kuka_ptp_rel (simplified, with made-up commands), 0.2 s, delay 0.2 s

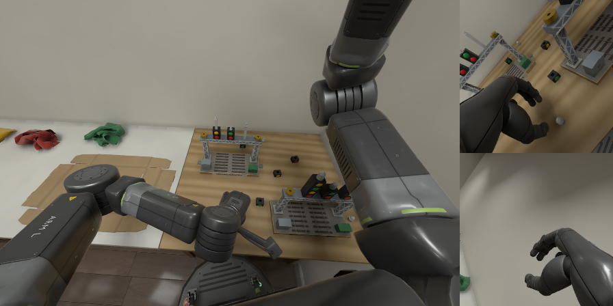R joints 97 14 -19 109 54 -94 31, 435 -34 627, 54 49 -68, 55 41 73, 31, tips 14 23 124, 24 70 125, 6 70 125, -10 40 66, -22 39 59. L joints 71 8 -96 132 30 -97 85, 261 -81 88, 0 0 -100, -84 54 0, 37, tips 15 -21 124, 23 -73 126, 7 -73 125, -10 -40 66, -21 -39 59. Torso joints 258. Base. Head -11 46. Camera 106 -16 583, 63 -13 -76, -19 -98 1

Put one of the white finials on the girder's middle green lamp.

R: PTP_REL {A1 -0.07, A2 0.02, A3 0.00, A4 0.08, A5 -0.01, A6 0.00, A7 0.02}
R: GRIP(31.7)
L: PTP_REL {A1 -0.45, A2 0.02, A3 -1.04, A4 -0.30, A5 -1.02, A6 0.44, A7 0.39}
